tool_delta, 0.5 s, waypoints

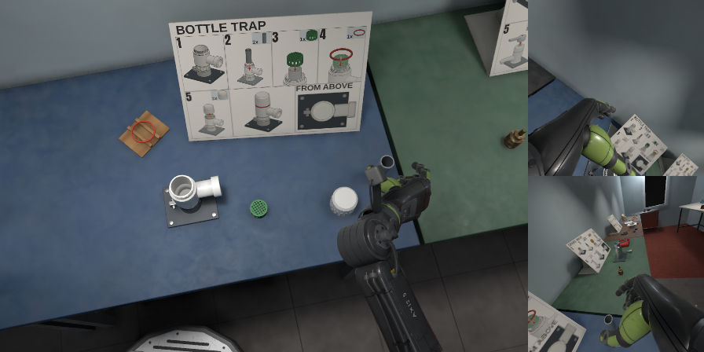R 233 847 312, -7 67 74, 100 2 8, 46, tips 15 5 125, 15 89 126, 6 44 75, -10 40 66, -22 39 59. L -427 672 245, 86 18 47, 50 -24 -83, 96, tips 15 12 123, 21 -106 124, 4 -106 125, -13 -107 122, -28 -104 102. Base. Camera 1096, -1 94 33, 100 1 0

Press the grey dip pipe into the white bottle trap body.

R456550548497498501501t500500500i500500500m500500500r500500500l500499500 L500500500500500500500 B500500500
